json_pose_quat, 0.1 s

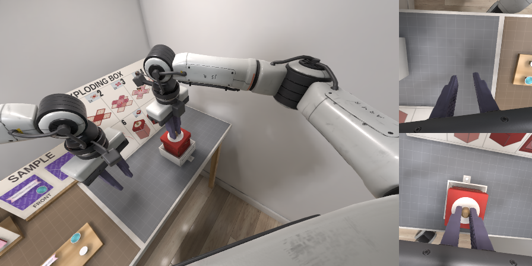R 508 -34 132, 10 -1 -99, 65 -75 8, 17. L 391 151 99, 0 0 -100, -78 62 0, 33. Base. Head -16 48. Camera 145 -22 524, 64 -18 -74, -28 -96 0
{"right": {"position": [0.508, -0.034, 0.132], "rotation": [0.025, 0.935, 0.351, 0.047], "gripper": 0.017}, "left": {"position": [0.391, 0.151, 0.099], "rotation": [0.001, 0.435, -0.900, 0.001], "gripper": 0.033}, "base": [0.000, 0.000, 0.000], "head": [-0.279, 0.839]}

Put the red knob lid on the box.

{"right": {"position": [0.504, -0.033, 0.123], "rotation": [0.032, 0.934, 0.351, 0.067], "gripper": 0.010}, "left": {"position": [0.392, 0.151, 0.099]}}
